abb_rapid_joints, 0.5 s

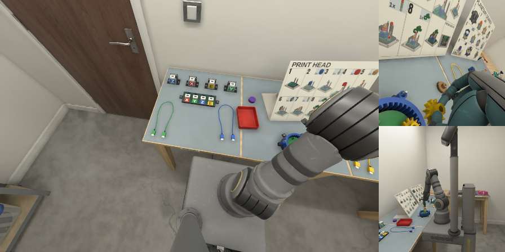R joints 20 16 -29 127 -114 2 127, 345 -329 98, 2 -6 -100, 52 -85 6, 5, tips 15 26 90, 16 48 92, 5 38 53. Torso joints 596. Base. Camera 2 170 686, 46 9 -89, 19 -98 0
MoveAbsJ [19.6,16.1,-29.3,127.0,-113.9,1.6,126.7], vmax, fine, tool0;
g_MoveTo 4.5;
Set_thumb [14.9,26.0,90.2];
Set_index [15.8,48.3,91.7];
Set_middle [5.4,38.0,53.0];
Set_torso [595.6];
Set_base [0.0,0.0,0.0];

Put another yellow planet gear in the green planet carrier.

MoveAbsJ [-4.0,17.3,-42.9,132.6,-115.1,6.1,139.1], vmax, fine, tool0;
g_MoveTo 0.0;
Set_thumb [15.6,31.9,87.9];
Set_index [16.5,43.1,89.3];
Set_middle [5.4,38.0,52.9];
Set_base [0.0,0.1,0.0];
